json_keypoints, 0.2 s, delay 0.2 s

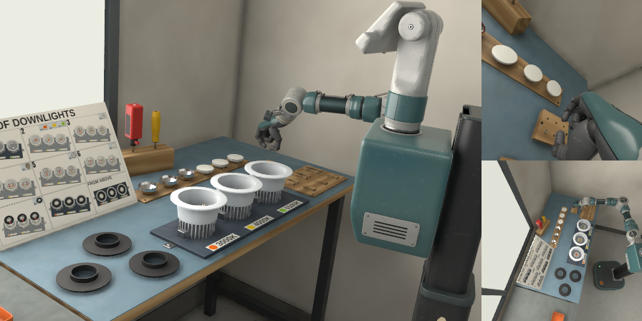R 491 -623 83, -8 -14 -99, 89 -46 0, 7, tips 17 31 106, 18 63 108, 6 43 74, -10 40 66, -22 39 59. Base. Camera 1 1110 664, 30 -89 -33, -93 -35 9
{"arm": {"points": [500.3, -605.8, 201.1, 478.9, -616.3, 82.7, 503.1, -628.8, 82.6], "thumb": [17.4, 31.0, 106.2], "index": [18.0, 63.4, 107.6], "middle": [6.3, 43.1, 73.6], "ring": [-9.6, 40.2, 66.3], "little": [-21.5, 39.2, 59.5]}, "base": [0.0, 0.0, 0.000]}

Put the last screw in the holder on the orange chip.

{"arm": {"points": [499.5, -621.7, 142.4, 477.8, -631.5, 24.0, 501.8, -644.3, 23.8], "thumb": [17.4, 30.8, 106.3], "index": [17.9, 63.5, 107.4], "middle": [6.3, 43.2, 73.6], "ring": [-9.7, 40.2, 66.4], "little": [-21.3, 39.3, 59.1]}}
